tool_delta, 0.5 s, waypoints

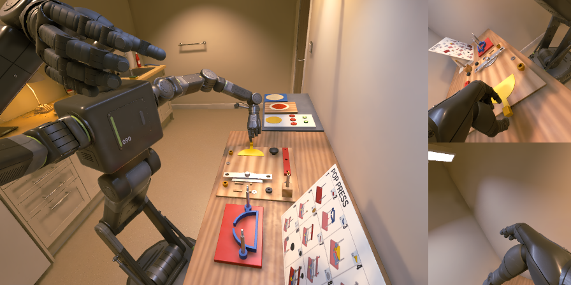R -84 30 264, 91 39 -11, -4 -19 -98, 96, tips 15 -12 123, 21 106 124, 4 106 125, -13 107 122, -28 104 102. L 153 656 1144, 0 100 0, 19 0 98, 22, tips 15 -21 124, 15 -72 126, 6 -43 75, -10 -40 66, -21 -39 60. Base. Camera 716, -5 50 86, 100 10 0

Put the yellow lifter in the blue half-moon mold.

R500500501 L499498527499500500501t500500500i500500500m500500500l500500500 B500500500
